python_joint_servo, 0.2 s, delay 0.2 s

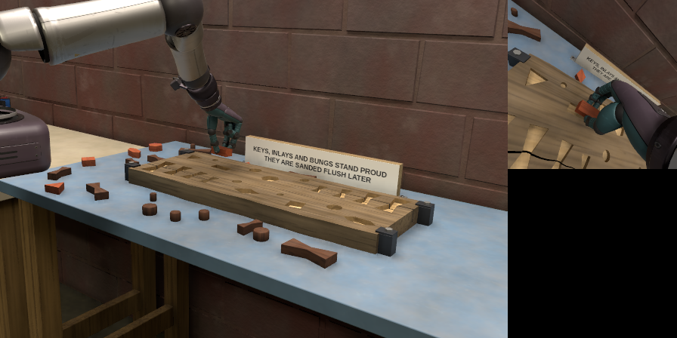R joints 16 77 58 71 78 -43 -114, 721 160 102, 0 0 -100, 100 6 -1, 19, tips 15 30 124, 23 64 125, 5 64 125, -10 42 56, -22 41 51. Torso joints 812. Base. Camera -226 -942 444, 67 69 -27, 72 -69 3
arm.servo_j([0.276, 1.340, 1.012, 1.248, 1.358, -0.749, -1.997])
arm.gripper.move(0.019)
arm.move_thumb(0.015, 0.030, 0.124)
arm.move_index(0.023, 0.064, 0.125)
arm.move_middle(0.005, 0.064, 0.125)
arm.move_ring(-0.010, 0.042, 0.056)
arm.move_little(-0.022, 0.041, 0.051)
torso.move(0.812)
base.move(0.000, 0.000, 0.000)

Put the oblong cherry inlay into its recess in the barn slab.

arm.servo_j([0.257, 1.351, 1.015, 1.218, 1.367, -0.745, -2.012])
arm.gripper.move(0.004)
arm.move_thumb(0.017, 0.059, 0.112)
arm.move_index(0.022, 0.050, 0.120)
arm.move_middle(0.005, 0.049, 0.119)
arm.move_ring(-0.010, 0.042, 0.057)
arm.move_little(-0.021, 0.041, 0.052)
